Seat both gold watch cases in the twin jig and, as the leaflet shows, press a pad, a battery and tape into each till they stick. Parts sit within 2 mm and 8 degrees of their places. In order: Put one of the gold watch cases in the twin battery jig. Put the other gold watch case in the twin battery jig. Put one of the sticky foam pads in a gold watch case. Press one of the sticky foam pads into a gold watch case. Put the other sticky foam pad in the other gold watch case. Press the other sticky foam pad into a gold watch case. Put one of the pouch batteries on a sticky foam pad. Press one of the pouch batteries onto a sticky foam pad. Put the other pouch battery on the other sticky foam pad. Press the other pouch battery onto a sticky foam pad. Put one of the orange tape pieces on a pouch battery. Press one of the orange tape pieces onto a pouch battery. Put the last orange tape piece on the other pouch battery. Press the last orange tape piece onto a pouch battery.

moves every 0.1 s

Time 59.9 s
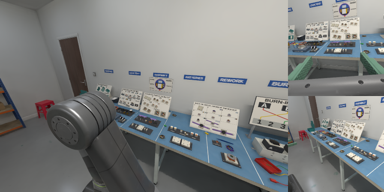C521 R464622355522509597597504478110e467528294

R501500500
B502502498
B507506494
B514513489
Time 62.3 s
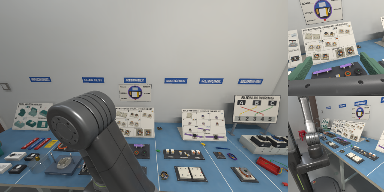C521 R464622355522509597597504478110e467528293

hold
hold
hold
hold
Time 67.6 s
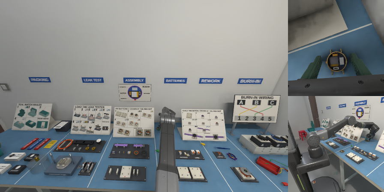C521 R540680471452587515530500595066e537594381

R500503499
hold
hold
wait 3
R500498498
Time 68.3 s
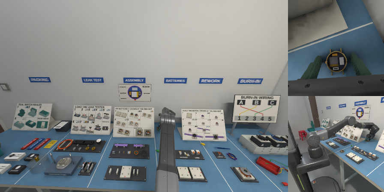C521 R540681471452587515530500595066e537595381

hold
hold
hold
R499499499500500500479
hold
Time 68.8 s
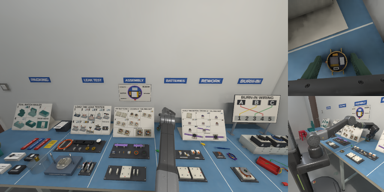C521 R540681470452587515530500595066e537594381

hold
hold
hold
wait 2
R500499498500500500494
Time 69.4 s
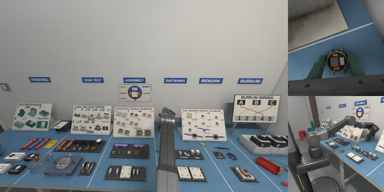C521 R540681470452587515530500595049e537594381

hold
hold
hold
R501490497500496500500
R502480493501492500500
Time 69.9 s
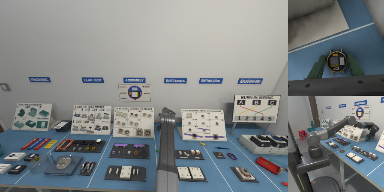C521 R540680470452587513528501596049e537594380

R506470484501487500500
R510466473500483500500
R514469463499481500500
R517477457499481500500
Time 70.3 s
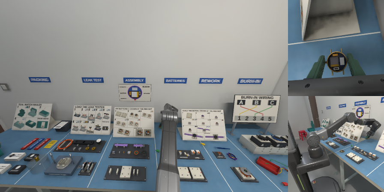C521 R544667460450587503505500600050e539584377

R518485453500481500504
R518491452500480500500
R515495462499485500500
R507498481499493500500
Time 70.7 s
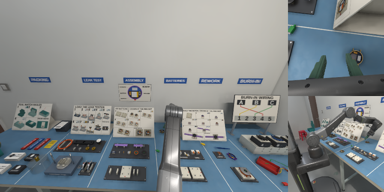C521 R551663442451587491480499598044e542573371

hold
R500500499
R500499499500500500522
hold
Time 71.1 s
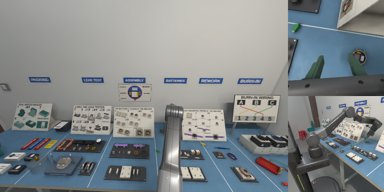C521 R552663441451587489478500598054e543573370

hold
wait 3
R496497508500504499500
R493497517500508498500
R490504526500511498500
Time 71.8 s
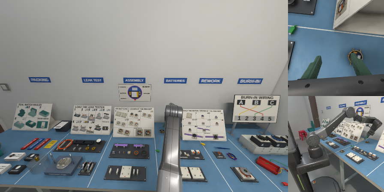C521 R550662445452587492484500599066e542574371

R489514531500513497500
R489523530500514497500
R491528524501514497500
R495525514501512497500
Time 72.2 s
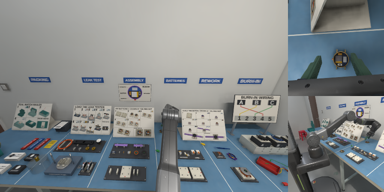C521 R546671457455589501503501600066e539583376

R498519506501509498500
R500509501
hold
R500499499
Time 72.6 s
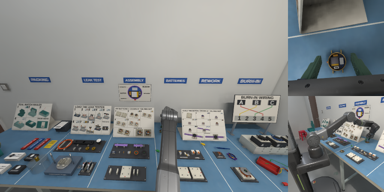C521 R546676459456590505511500599066e538584377

hold
R500501499
R500506499
R500512499
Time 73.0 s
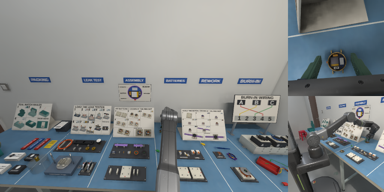C521 R546677459456590505511500599066e538585377

R500512499
R500508499
hold
hold
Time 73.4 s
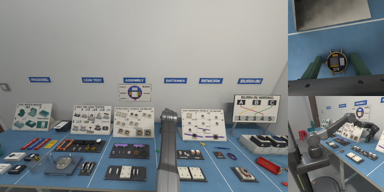C521 R546681459456590505511500599066e539587378

hold
R500499499500500500479
hold
hold
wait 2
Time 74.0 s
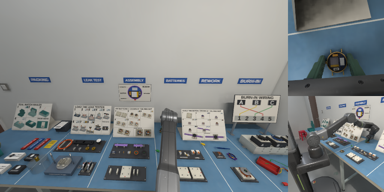C521 R546681459456590505511500599049e539587378

hold
hold
R500499499500500500494
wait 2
R500490497500497500500
R502480493500493500500
R506470483500487500500
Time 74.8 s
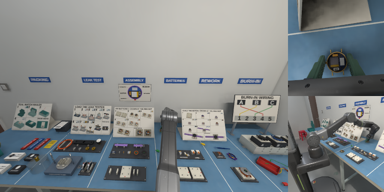C521 R546677457456590503507500600049e539585377

R510467472500483500500
R513470464500482500500
R515477458500481500500
R517485454499481500500
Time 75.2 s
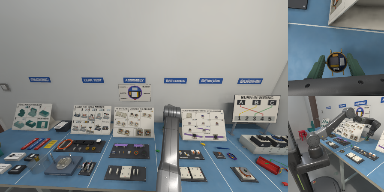C521 R551667446457590494484499599049e541573371

R518490453499481500500
R518495452499481500500
R518496452499481500500
R518497452500481500500
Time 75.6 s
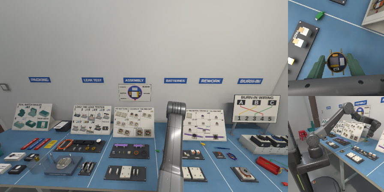C521 R558663426460590482458500591049e543563364

R518498452500481499500
R519499452499481499500
R519500452499481500500
R519500452500481500500
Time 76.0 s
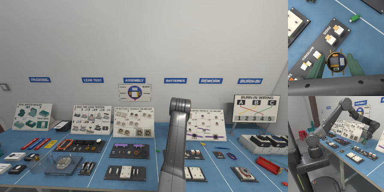C521 R567662404468590470432499573049e545555358

R519500452500481499500
R518499453499481499500
R518500453499481499500
R519500453500481500500
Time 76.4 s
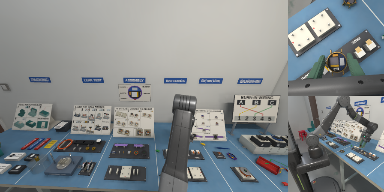C521 R575663384477590463414500552049e547548350

R519501453500482500500
R519502453500482499500
R518504454500481499500
R518509456500481499500
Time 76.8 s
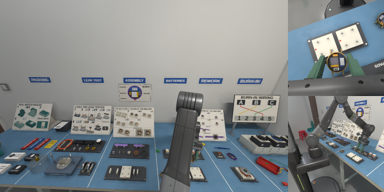C521 R583664364488590458404499526049e548542343

R517515460499482499500
R511519472499485500500
R505518485500490500500
R502511494500495499500
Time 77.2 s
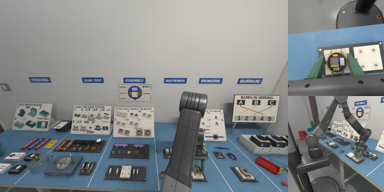C521 R589671352497590456400499505049e551543342

R500503498
hold
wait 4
R499500500
hold
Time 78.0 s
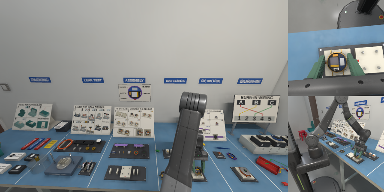C521 R589672352499590456400500504049e551543342

hold
hold
R498502501
R497506502
R498507502
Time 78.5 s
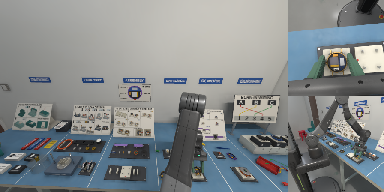C521 R588673353499590456400500504049e551544344

R499507500
R499506499
R499506499500500500513
hold
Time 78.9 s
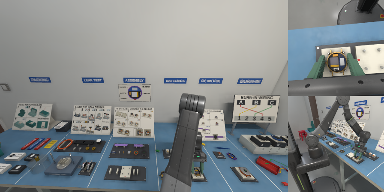C521 R588676353499590456400500504049e552546345

hold
hold
hold
hold
R500493499
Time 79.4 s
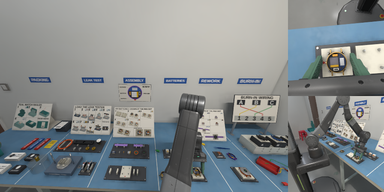C521 R588677353499590456400500504062e552546346

R499486499501501500504
R496480499500505500500
R491478499500509501500
R481480499499514501500
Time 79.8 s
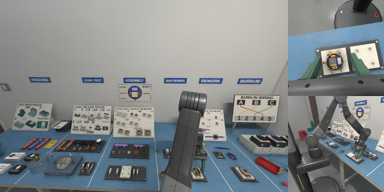C521 R586668353494590457401500513066e550542341

R470482499499518501500
R463487499499519501500
R460492498499519501500
R460496498499519501500
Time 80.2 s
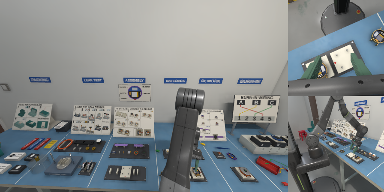C521 R570664352481589459408499540066e545537338

R460499499499519501500
R460500499499519501500
R459500498499519501500
R460501499499520501500
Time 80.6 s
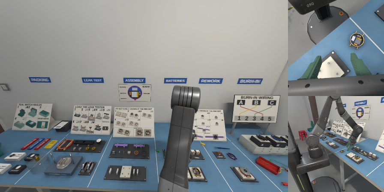C521 R555664352471588463421500561066e539534336

R460503499499520501500
R461507499499519502500
R462511499500519502500
R467517499500519501500
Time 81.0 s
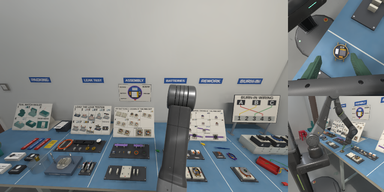C521 R539667352460587472442499581066e535533336

R472522499499518501500
R482522500499515501500
R491517500500510501500
R498509499500505500500
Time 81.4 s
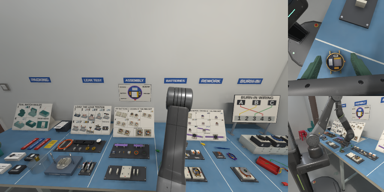C521 R530676352454587480461500592066e535537341

hold
hold
hold
R500506499
R500512498
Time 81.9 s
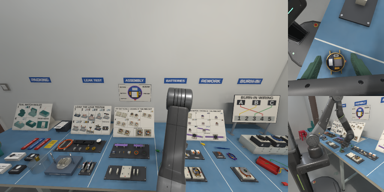C521 R530677352454587481462500592066e536538343

R500512499
R500507499501500500500
R500503499
hold
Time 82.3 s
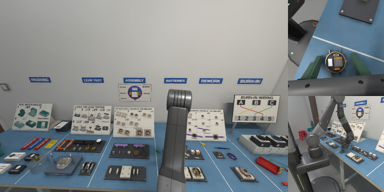C521 R530681352454587481462500592066e537541346

hold
hold
R499499499500500500479
hold
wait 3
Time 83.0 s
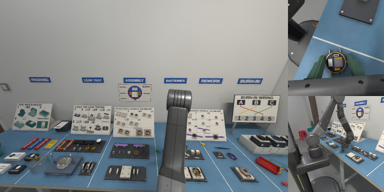C521 R530681352454587481462500592049e537540346

hold
R500500500500500500494
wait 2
R500494500500507500500
R502487501500516500500
R506479501501526500500
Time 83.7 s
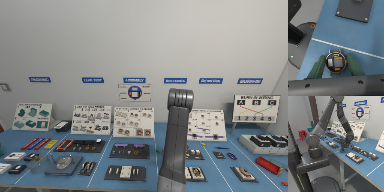C521 R531679352452587486472500596049e538538342

R511475502501534500500
R518475503500538501500
R523479505500539501500
R527485505500539500500
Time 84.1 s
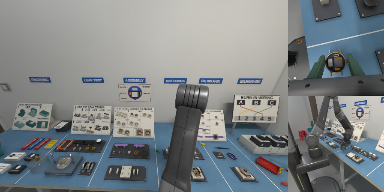C521 R538669354451586513526500597049e542530327

R529489505500539500500
R531493505500539500500
R532496504500539500500
R533499504500538500500
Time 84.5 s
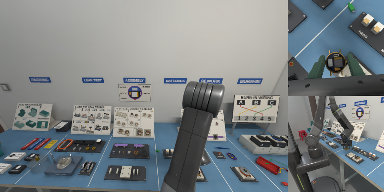C521 R551666356466586538575500566049e545526317

R533502504500538500500
R531507504500539499500
R528511503500538499500
R519513502500530500500
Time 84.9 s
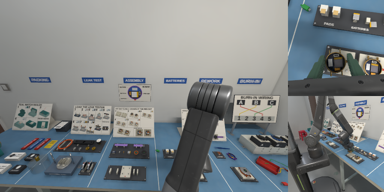C521 R565669358492586550599500515049e548527316

R510512501500520500500
R503507500500510499500
hold
R499499499500500500500
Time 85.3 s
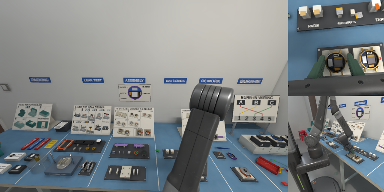C521 R567672358502586550600500496049e551528318

hold
hold
R500505500500500500500
R500510500
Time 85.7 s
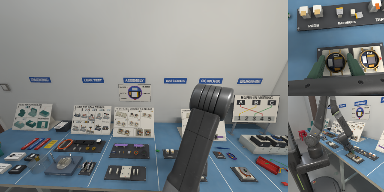C521 R568673358502587550600500496049e552529319

R500510500
R499507499500500500513
R499504499
hold
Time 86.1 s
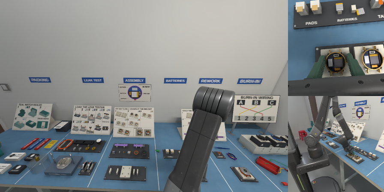C521 R568676358502587550600500496057e556532321

hold
hold
hold
R499492500
R499485501500500500460
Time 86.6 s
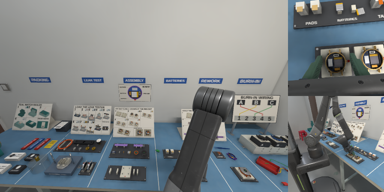C521 R567676358502587550600500496062e555531320

R496478504502500500500
R492474511503500500500
R484477526504500499500
R477484541505500499500
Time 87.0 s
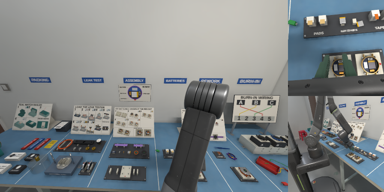C521 R564666364502585553600500496022e544525316

R474492548505500500500
R473498549505500500500
R473505548505500500500
R475510544505500500500
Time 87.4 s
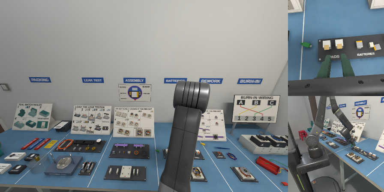C521 R553665385503581559600500496022e537527325

R482515531505500500500
R490516518504500500500
R498511507
hold
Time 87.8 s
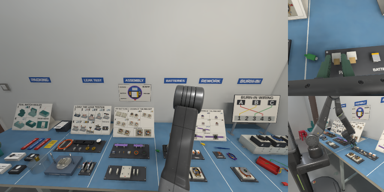C521 R547671394503578563600500496022e541533334

hold
hold
hold
hold
R500504499
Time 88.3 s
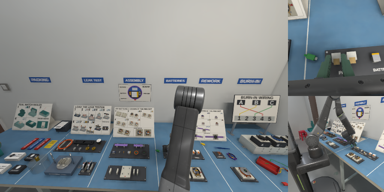C521 R548671394503578563600500496022e542534334

R500508498
R500507498
R500504499
hold
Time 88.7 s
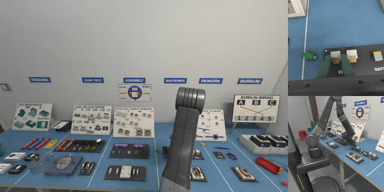C521 R548674394503578563600500496022e545536336

hold
R499499499
R499499499500500500488
hold
hold
